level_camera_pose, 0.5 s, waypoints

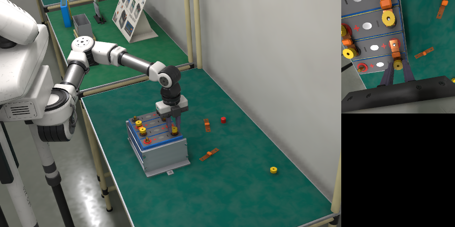R -72 1005 1365, -1 100 0, 92 1 40, 23. Base. Camera 1160, -5 57 82, 100 8 0
R482751591499600500592501540023 B500500500

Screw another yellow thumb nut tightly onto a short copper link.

R482751591500600499579500438013
